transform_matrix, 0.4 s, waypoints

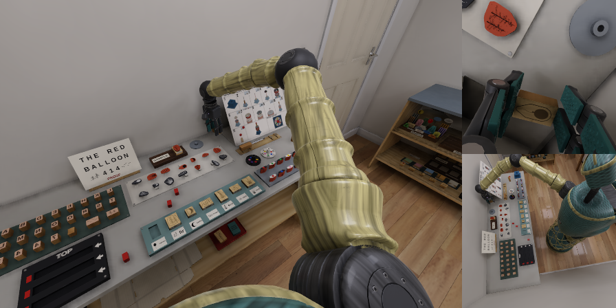R 886 -582 77, 2 -10 -100, 99 15 0, 49. Base. Head -40 40. Camera 116 -56 682, 59 -49 -65, -64 -77 0
matrix: -0.154 0.988 0.015 0.886 0.983 0.155 -0.098 -0.582 -0.099 0.000 -0.995 0.077; gripper: 0.049
base: 0.000 0.000 0.000
head: -0.696 0.701

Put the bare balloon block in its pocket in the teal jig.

matrix: -0.085 0.996 0.006 0.808 0.992 0.085 -0.094 -0.449 -0.094 -0.002 -0.996 0.080; gripper: 0.040
